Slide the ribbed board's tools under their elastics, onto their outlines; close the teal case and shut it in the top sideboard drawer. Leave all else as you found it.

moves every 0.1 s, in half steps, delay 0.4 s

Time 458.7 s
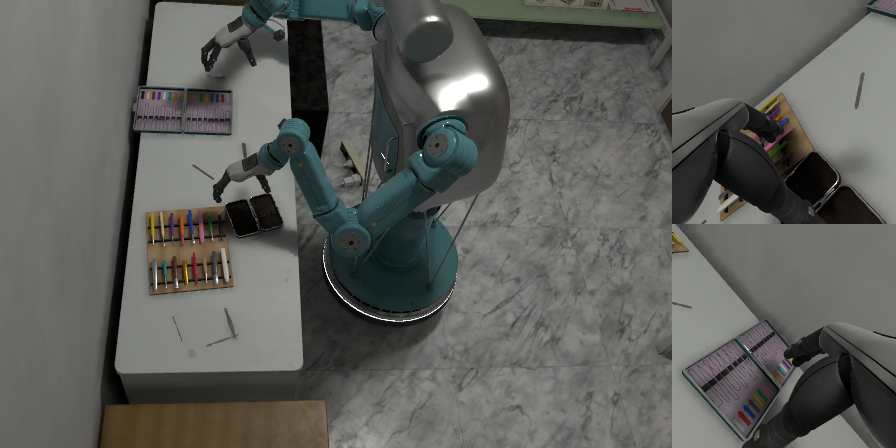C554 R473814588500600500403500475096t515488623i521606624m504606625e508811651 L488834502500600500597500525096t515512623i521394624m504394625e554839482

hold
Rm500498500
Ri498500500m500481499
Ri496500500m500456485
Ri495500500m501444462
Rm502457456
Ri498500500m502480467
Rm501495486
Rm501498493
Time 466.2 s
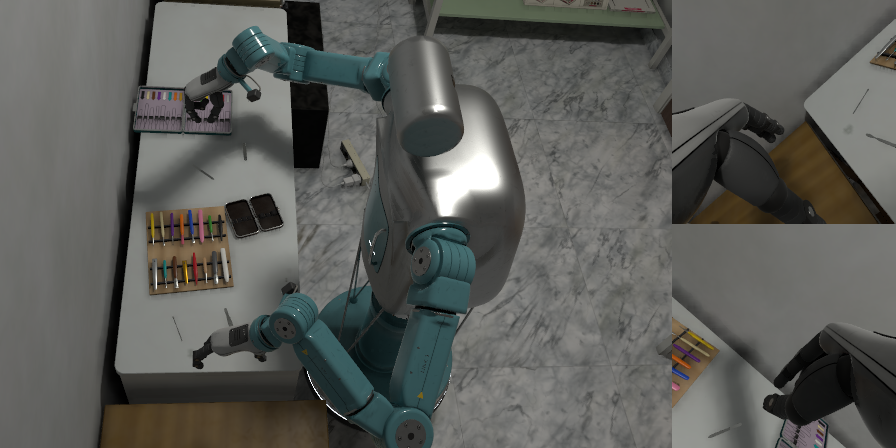C554 R465793521500600500400500490004t516533624i516560625m506544575e513792571 L492815387500600500600500509096t515512623i521394624m504394625e569798350

R488538600500502500500
R490536601e564498547
R490536601e562496538
R488538600
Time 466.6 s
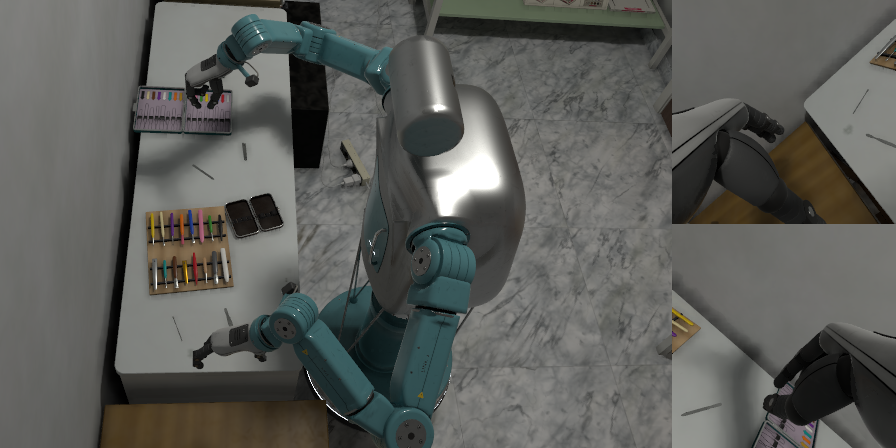C554 R462800540500600500400500491004t515533624i516560625m506544575e525790588 L492815388500600500600500509096t515512623i521394624m504394625e569797350

R490538599
R490538599
R488538600
R488538600
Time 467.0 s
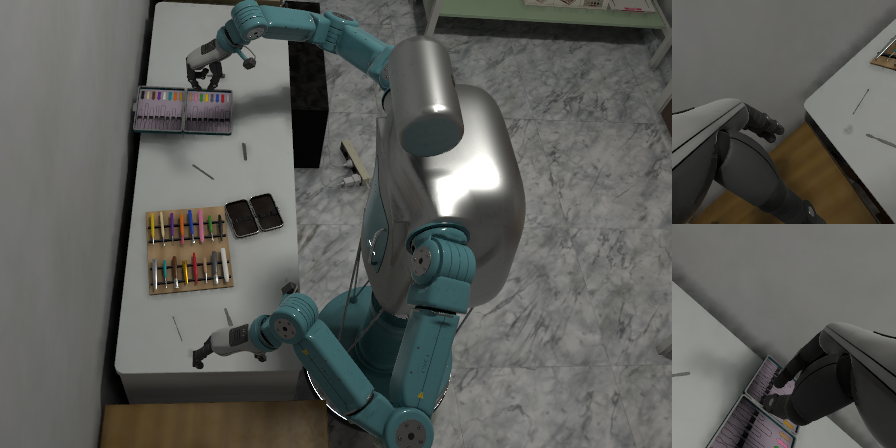C554 R460808561500600500400500491004t515533624i516560625m506544575e539789599 L492815388500600500600500509096t515512623i521394624m504394625e569797350

R490536601
R490536599500502500500
R490536596
R491532582
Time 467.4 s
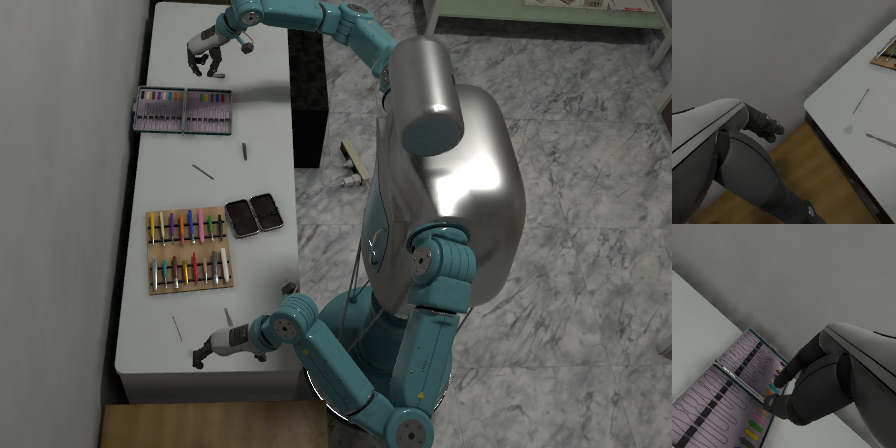C554 R457816583500600500400500491004t515533624i516560625m506544575e548786604 L492815388500600500600500509096t515512623i521394624m504394625e570797350

R494524562
R497514532
R498504510
hold
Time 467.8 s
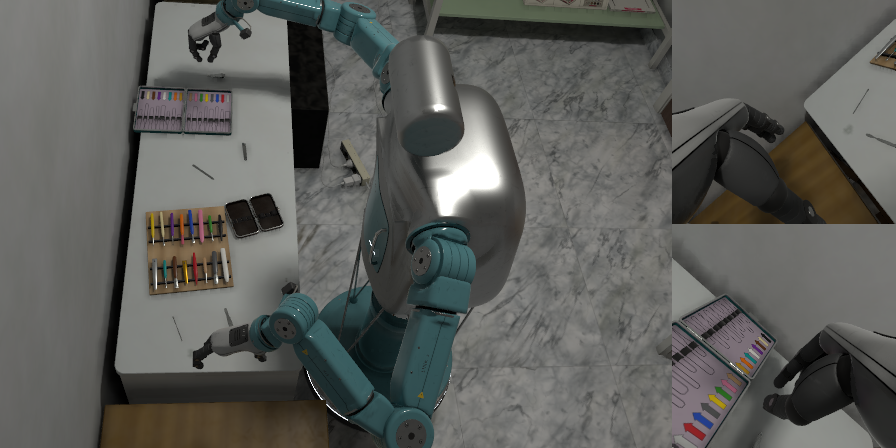C554 R455824604500600499400500492004t515533624i516560625m506544575e550786605 L492815388500600500600500509096t515512623i521394624m504394625e570797350

hold
R506502465t500499500i500501500
R512504430
R517506406501498501500
R519506396500496500500
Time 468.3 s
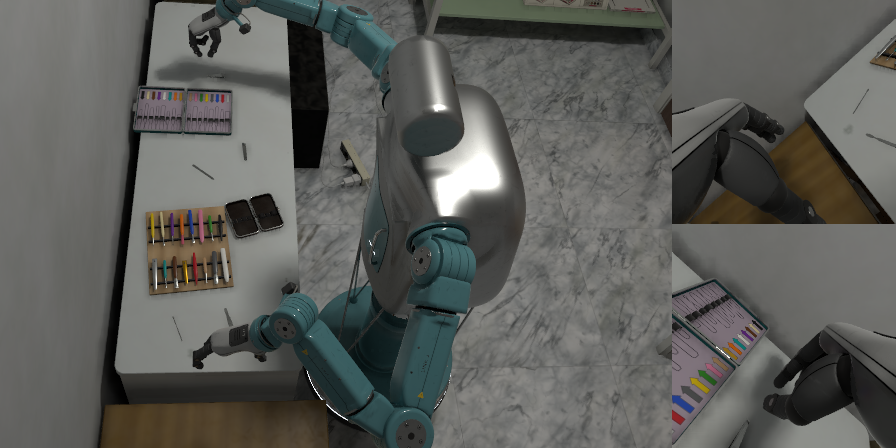C554 R454826610500600499400500492004t515533624i516560625m506544575e548787604 L492815388500600500600500509096t515512623i521394624m504394625e569797350

R519508390
R518508392
R519508390500496500500
R519506390
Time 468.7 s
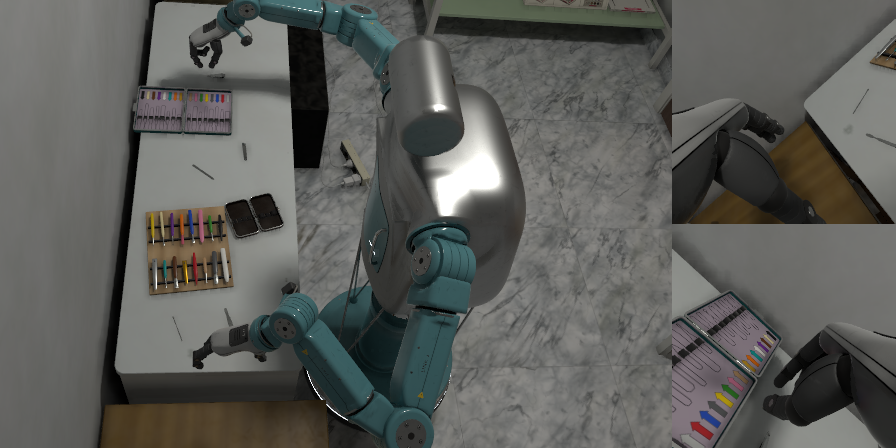C554 R456827598500600500400500492005t515533624i516561625m506544575e552787605 L492815388500600500600500509096t515512623i521394624m504394625e569797350

R518508392
R518508392497498500500
R519508393497496500500
R520508392500496500500
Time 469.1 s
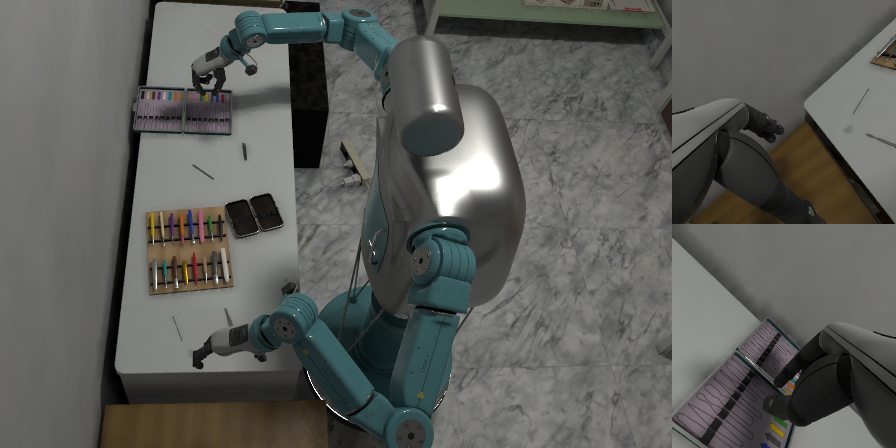C554 R461829574500600501401500490005t515532624i516561625m506544575e551790604 L492815388500600500600500509096t515512623i521394624m504394625e569797350

R519506390
R518506392500498500500
R518508392499496499500
R519508390
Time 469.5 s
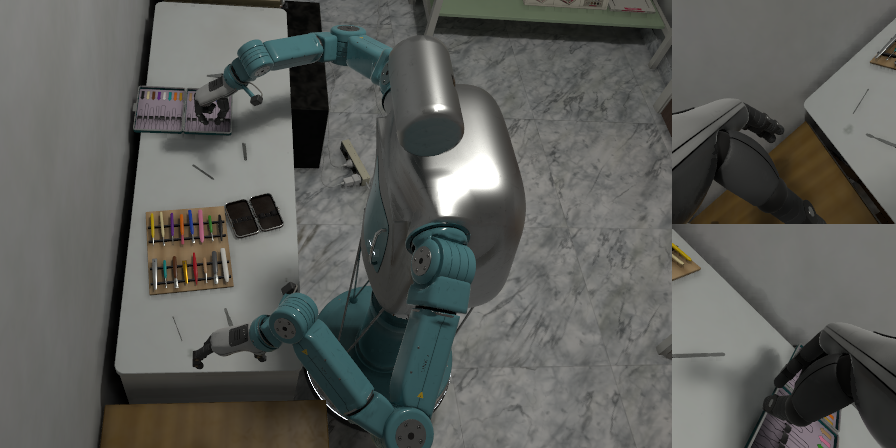C554 R465831551500600500401500488005t515532624i516561625m506544575e546799597 L492815388500600500600500509096t515512623i521394624m504394625e569797350

R519506390500496500500
R520508392
R519508393500498500500e460524420
R518508392500498500500e463518418
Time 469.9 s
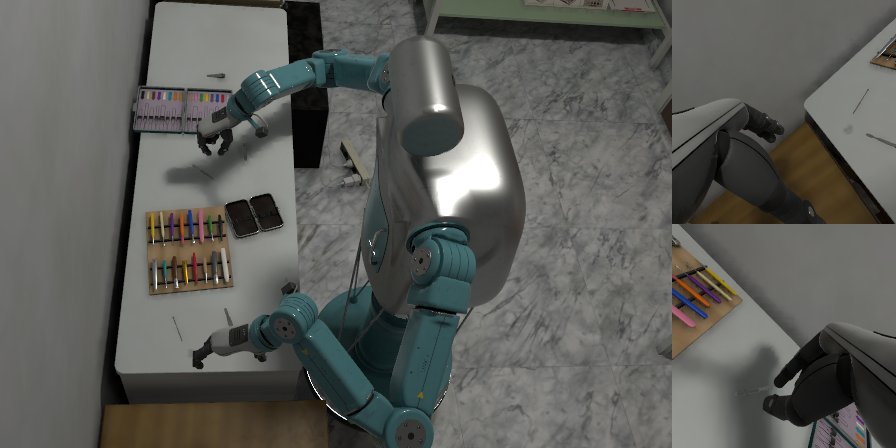C554 R469832527500600500401500486005t515532624i516561625m506544575e536809585 L492815388500600500600500509096t515512623i521394624m504394625e569797350

R518508392500496500500
R520506392
R520506392
R517506395499496501500e481502414
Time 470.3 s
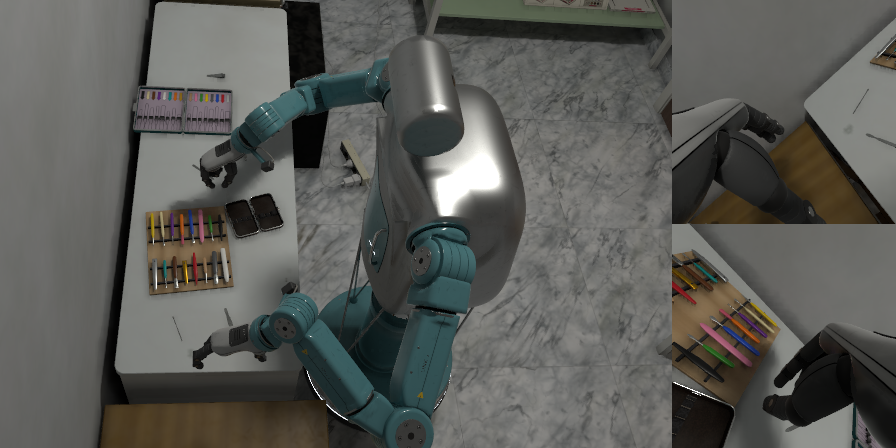C554 R474834503500600500401500484005t515532624i516561625m506544575e527815568 L492815388500600500600500509096t515512623i521394624m504394625e569797350

R515506410e476486435
R512506430e478482452
R507502461
R503500486
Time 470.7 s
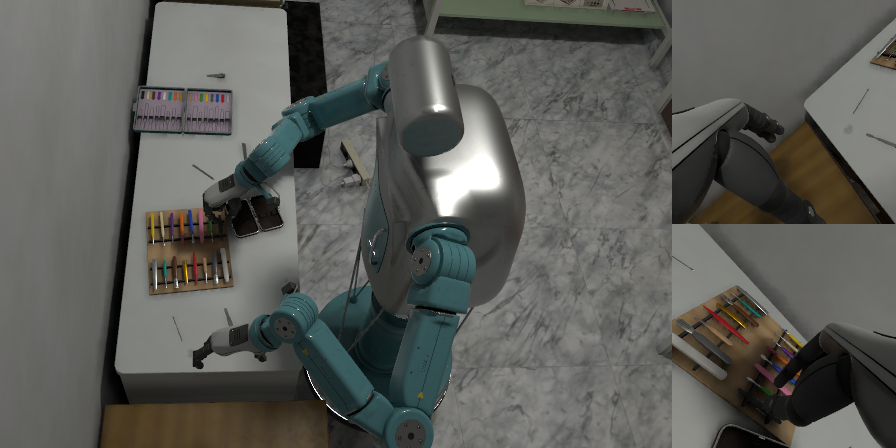C554 R478835480500600500402500482005t515532624i516561625m506544575e522818548 L492815388500600500600500509096t515512623i521394624m504394625e569797350

hold
hold
R500500492500496500500t500499500i500502500
R501500483500494500500
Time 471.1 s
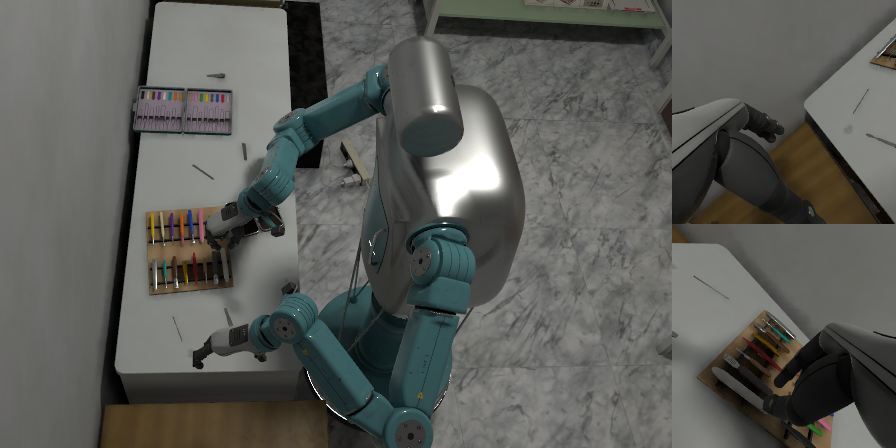C554 R481836465500600500402500481005t515532624i516561625m506544575e518816536 L492815388500600500600500509096t515512623i521394624m504394625e569798350

R501500486
Rt500499500
hold
hold
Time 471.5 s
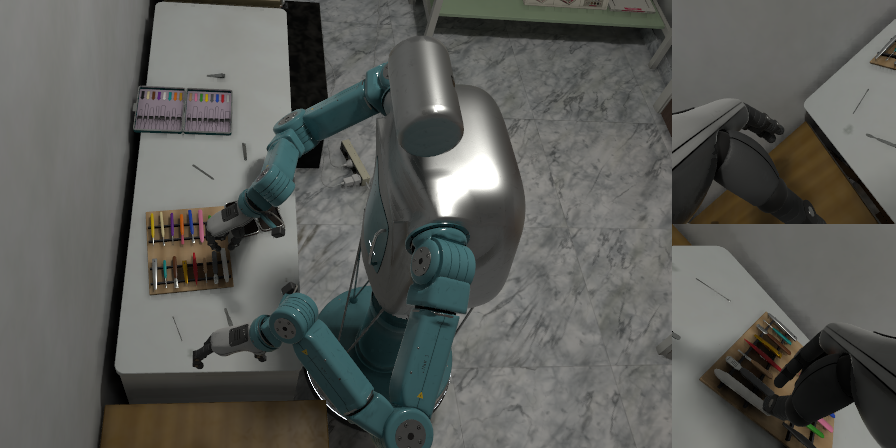C554 R481836464500600500402500480005t515532624i516561625m506544575e518816536 L492815388500600500600500509096t515512623i521394624m504394625e569798350

R505524493
R509546489
R509546492
R507532496500498500500
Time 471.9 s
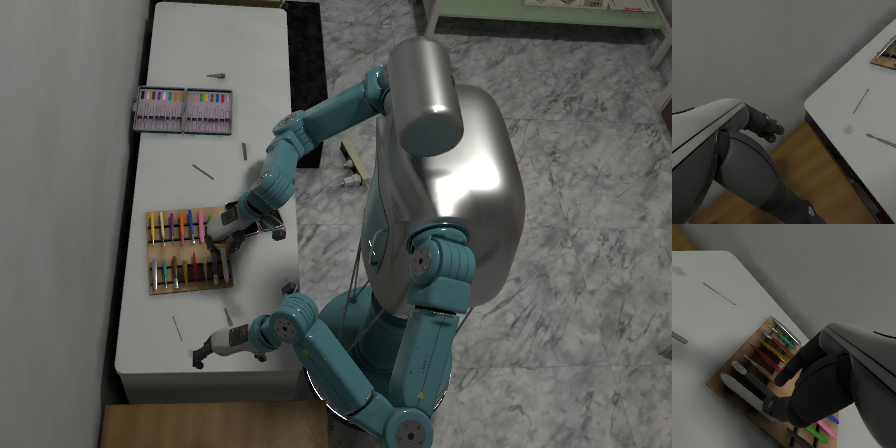C554 R481836462500600500402500478007t515531624i516563625m506544575e518816535 L492815388500600500600500509096t515512623i521394624m504394625e569798350

R508516500
R513504502
R513500502
R508500503
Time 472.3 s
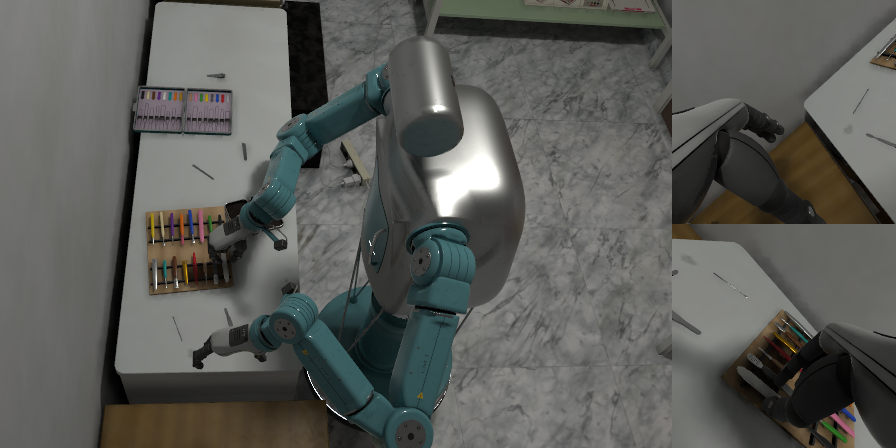C554 R483844460500600500402500478007t515531624i516563625m506544575e521818534 L492815388500600500600500509096t515512623i521394624m504394625e569798350

R499502501
R490506498
R492510497
R496510498
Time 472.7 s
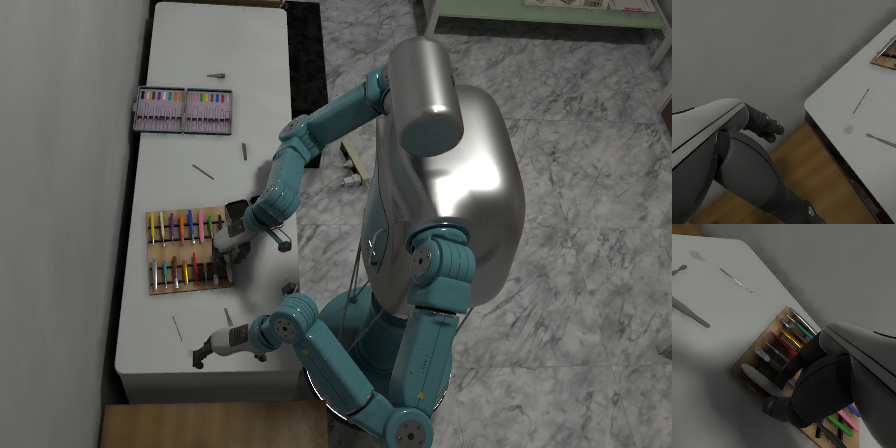C554 R485845461500600500403500477007t515531624i516563625m506544575e522820535 L492815388500600500600500509096t515512623i521394624m504394625e569798350

R500508500
R500504500
hold
hold
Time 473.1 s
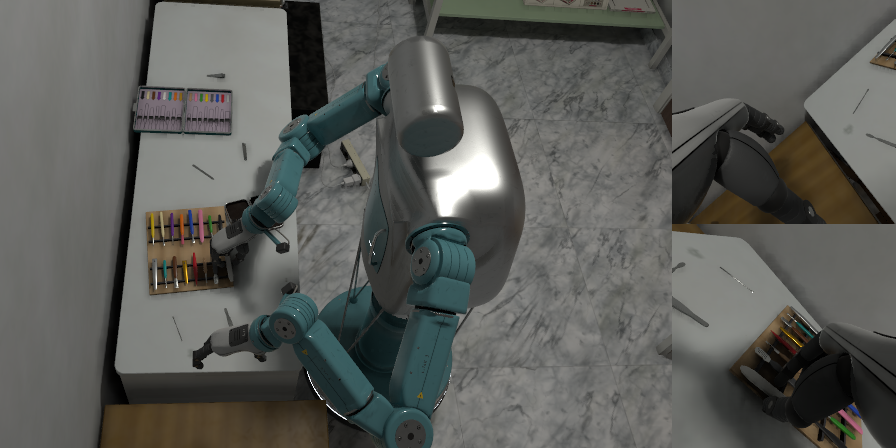C554 R484847460500600500403500477007t515531624i516563625m506544575e522820535 L492815388500600500600500509096t515512623i521394624m504394625e569798350

Rt500503500i500497500
Rt500505500i500495500
Rt500505500
Rt500505500i500495500
Rt500501500i500498500
Rt500501499i500498499m500500499
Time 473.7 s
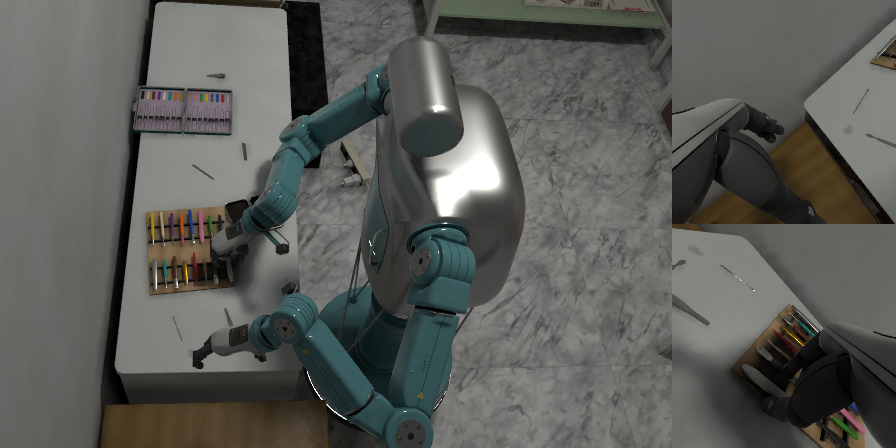C554 R484848460500600500403500478007t515531624i516562625m506544575e522820535 L492815388500600500600500509096t515512623i521394624m504394625e569798350

Rm500500498
Rt500502499m500500497
hold
hold
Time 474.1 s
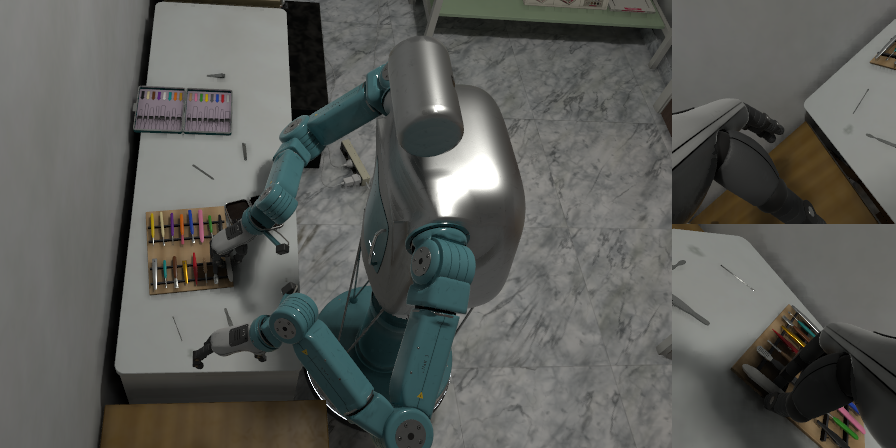C554 R484848460500600500403500477001t515535625i516558626m506544575e522820535 L492815388500600500600500509096t515512623i521394624m504394625e569798350

R497476506
R494454514e481480506
R483460540503502500500
R472478567504504499500
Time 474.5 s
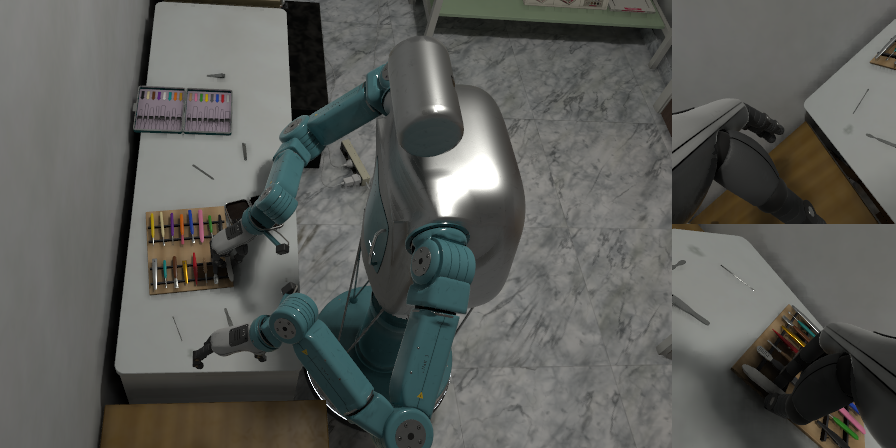C554 R484848460500600500403500477001t515535624i516558625m506544572e522820535 L492815388500600500600500509096t515512623i521394624m504394625e569798350

R462492586506504500500
R458498596507504502500
R457500601508504500500
R457500601508504500500e505480577
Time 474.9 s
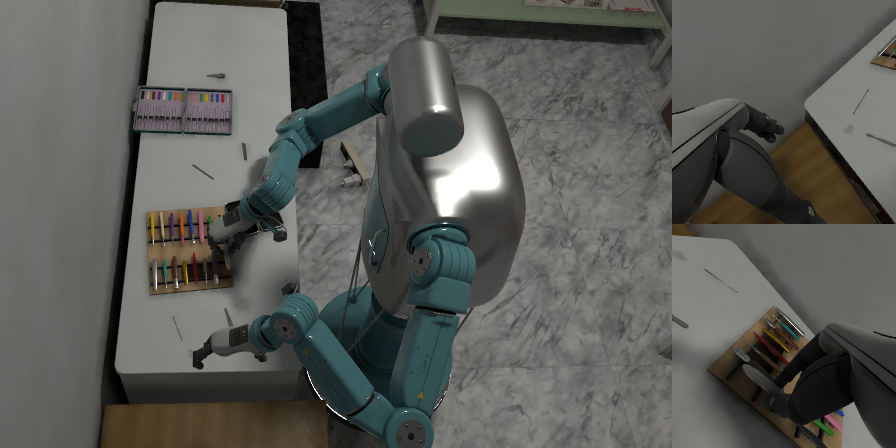C554 R481841466500600501402500478001t515535624i516558625m506544572e520817538 L492815387500600500600500509096t515512623i521394624m504394625e569797350

R456500600508504500500e508476574
R456500600506504500500e512476570
R457500601506504500500
R457500601508504500500
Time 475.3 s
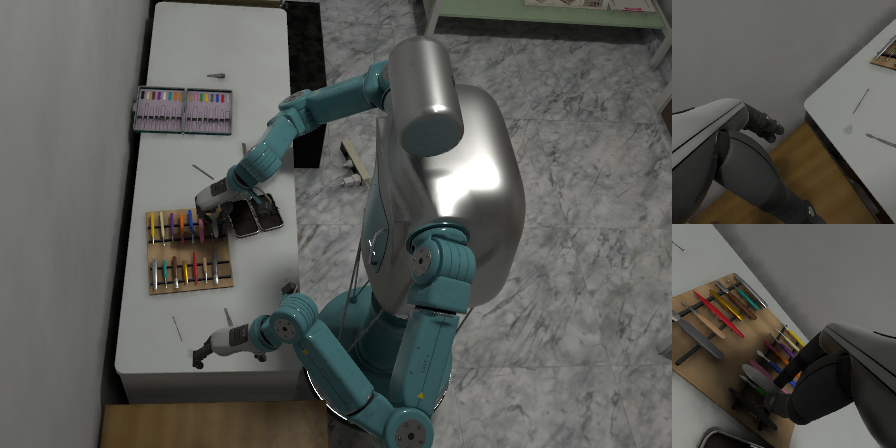C554 R472840487499600506402500481001t515535624i516558625m506544572e520815553 L492815388500600500600500509096t515512623i521394624m504394625e569797350

R457500601508504500500
R456500603507506502500
R456500603507506502500
R456500600507504502500
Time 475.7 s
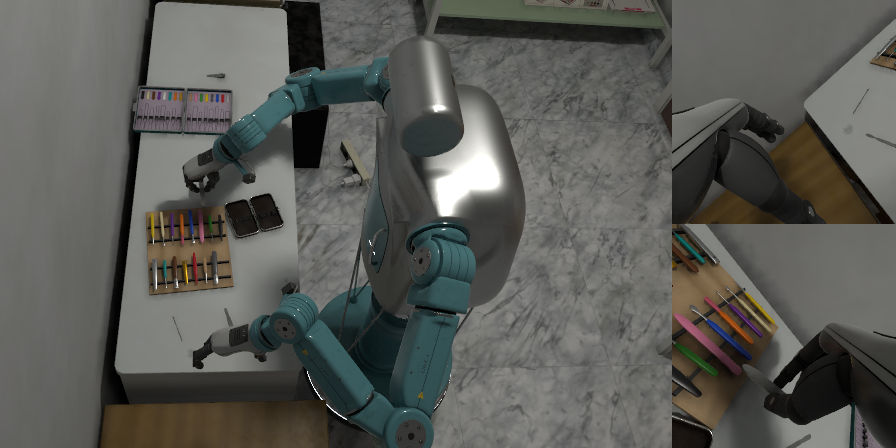C554 R462840510499599511401501484001t515535624i516558625m506544572e522810568 L492815388500600500600500509096t515512623i521394624m504394625e569798350

R456500600507504502500
R457500601507504502500
R457500601507504502500e506472527
R456500600507504502500
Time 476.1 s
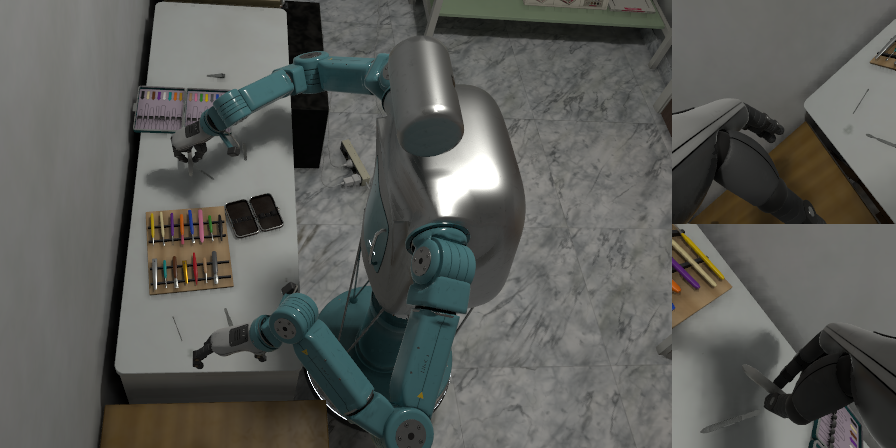C554 R454840529499599516401501487001t515535624i516558625m506544572e526805579 L492815388500600500600500509096t515512623i521394624m504394625e569798350

R456500600507504502500
R457500601507504502500
R459500600507504502500
R459500594507504502500
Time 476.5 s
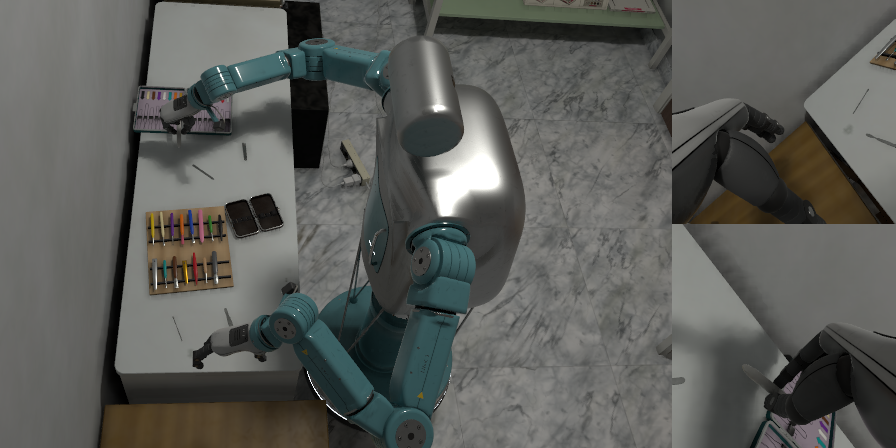C554 R442840554499598522400501491001t515535624i516558625m506544572e528800585 L492815388500600500600500509096t515512623i521394624m504394625e569798350

R467506576507504502500
R475512556
R486526526
R494536500
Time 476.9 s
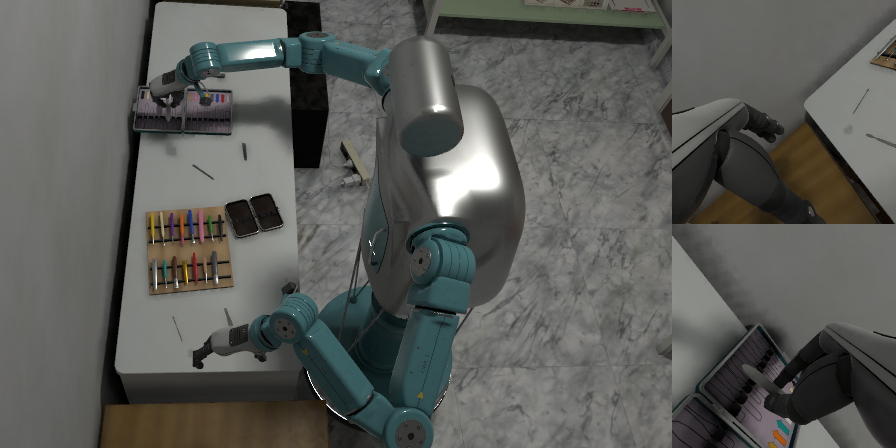C554 R433840576499596526400501494001t515535624i516558625m506544572e527796587 L492815388500600500600500509096t515512623i521394624m504394625e569798350

R499536493
R500524497
R501512499
hold
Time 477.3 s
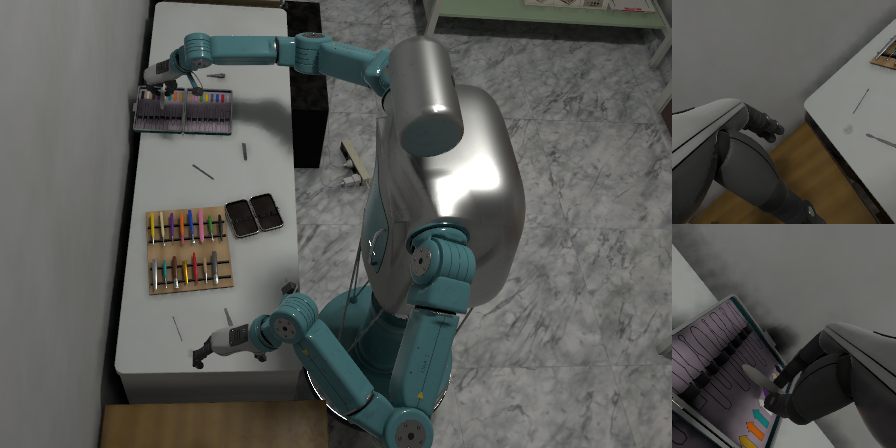C554 R428844585499596528400500495001t515535624i516558625m506544572e524795585 L492815388500600500600500509096t515512623i521394624m504394625e569798350

hold
hold
R501500499500498500500
R500498497500496500500
